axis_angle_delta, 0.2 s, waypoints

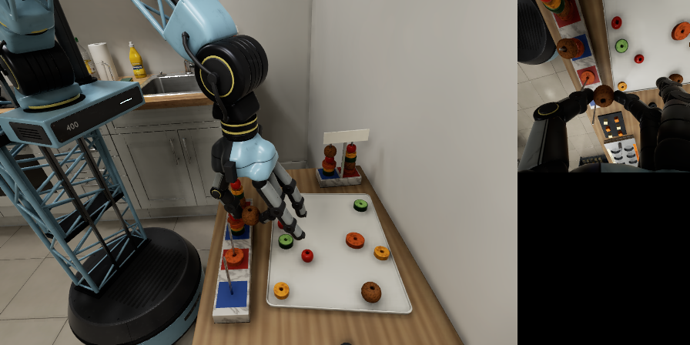R 739 -149 178, 0 0 -100, 100 5 0, 31, tips 0 -29 176, 30 97 175, 0 26 178, -30 103 174. Camera 922 -511 546, -33 76 -56, 93 35 -7

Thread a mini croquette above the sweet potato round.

position: -3.4 -0.9 1.4; rotation: 0.00 0.04 1.00 8.5; gripper: 1.7; thumb: 0.0 0.7 -0.2; index: 0.0 -0.2 0.1; middle: 0.0 -1.0 -0.3; ring: 0.0 0.5 -0.3
